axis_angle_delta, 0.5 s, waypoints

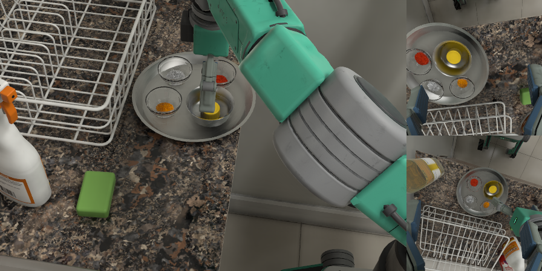R 415 -230 1255, 0 0 -100, 0 100 0, 116. L 459 -87 1058, 1 0 -100, 0 100 0, 116. Camera 426 558 1707, 4 -63 -78, -100 -9 2

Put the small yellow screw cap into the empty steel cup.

done
